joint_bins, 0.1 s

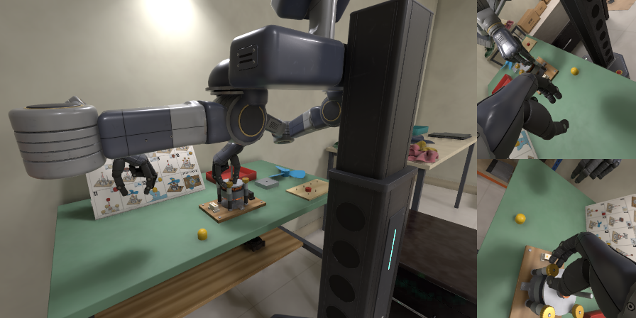R joints 4 70 -80 116 55 -84 35, 284 105 117, 1 -12 -99, 35 93 -11, 21, tips 13 26 124, 24 62 125, 6 61 125, -10 42 56, -22 42 51. L joints 88 89 -86 89 125 -104 -104, 320 386 152, 1 0 -100, 35 94 0, 40, tips 15 -19 124, 24 -74 125, 7 -74 125, -10 -40 66, -22 -39 59. Torso joints 527. Base. Camera -312 503 388, 78 -58 -26, -60 -80 -2

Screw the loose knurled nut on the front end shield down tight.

133 143 119 118 162 151 80 62 128 128 128 128 128 128 128 128 128 128 128 128 128 128 128 128 128 128 128 128 128 128 106 128 128 128 128 128 128 128 128 128 128 128 128 128 128 128 128 128 128 128
